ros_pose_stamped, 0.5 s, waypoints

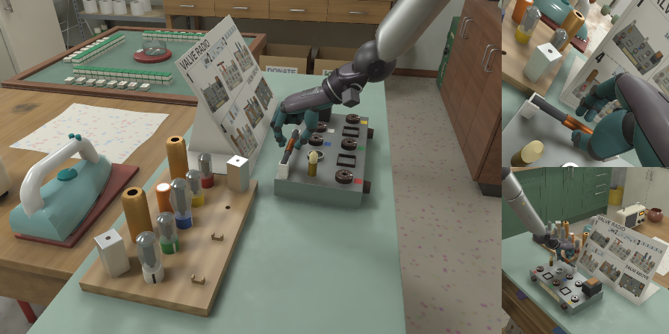R 574 -217 97, 17 0 -99, 98 -2 17, 18, tips 15 31 124, 23 64 125, 7 64 125, -10 41 61, -21 39 56. Base. Camera 476 513 525, 21 -80 -56, -97 -24 -1
pose: {position: {x: 0.5739, y: -0.2172, z: 0.0967}, orientation: {x: 0.711, y: 0.698, z: 0.060, w: 0.062}}
gripper: {position: 0.0176}
thumb: {thumb_x: 0.0152, thumb_y: 0.0312, thumb_z: 0.1239}
index: {index_x: 0.0232, index_y: 0.0637, index_z: 0.1253}
middle: {middle_x: 0.0066, middle_y: 0.0638, middle_z: 0.1248}
ring: {ring_x: -0.0098, ring_y: 0.0413, ring_z: 0.0611}
little: {little_x: -0.0213, little_y: 0.0394, little_z: 0.0555}
base: {forward: 0.0000, left: 0.0000, turn_left: 0.000}

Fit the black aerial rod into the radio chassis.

pose: {position: {x: 0.5749, y: -0.2190, z: 0.1037}, orientation: {x: 0.717, y: 0.697, z: 0.001, w: 0.001}}
gripper: {position: 0.0140}
thumb: {thumb_x: 0.0148, thumb_y: 0.0323, thumb_z: 0.1241}
index: {index_x: 0.0233, index_y: 0.0617, index_z: 0.1248}
middle: {middle_x: 0.0061, middle_y: 0.0613, middle_z: 0.1253}
ring: {ring_x: -0.0099, ring_y: 0.0399, ring_z: 0.0656}
little: {little_x: -0.0210, little_y: 0.0387, little_z: 0.0597}
base: {forward: 0.0001, left: -0.0001, turn_left: -0.001}
